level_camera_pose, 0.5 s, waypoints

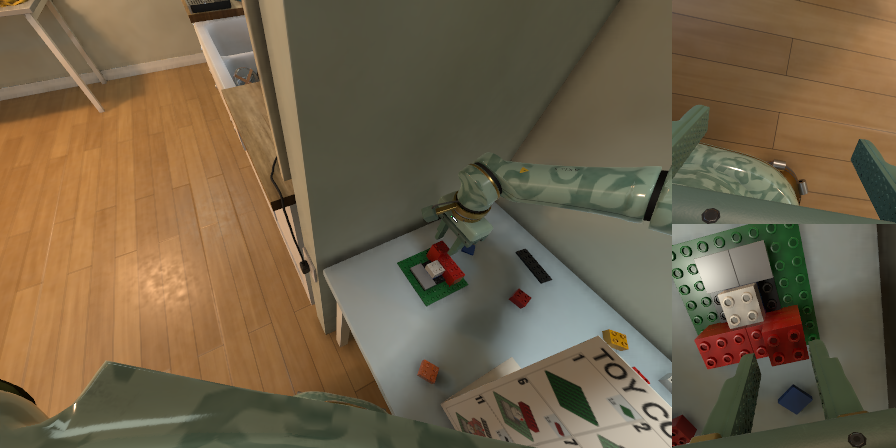R 266 535 336, 1 100 0, -42 0 91, 39. L -331 850 -146, -33 93 -15, -40 0 92, 110. Base. Camera 1363, 0 81 59, 100 0 0
R567634334501600500458500591039 L417713214467593485460500592110 B500500500

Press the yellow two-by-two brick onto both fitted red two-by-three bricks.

R591628320503600500481501598056 L417713213
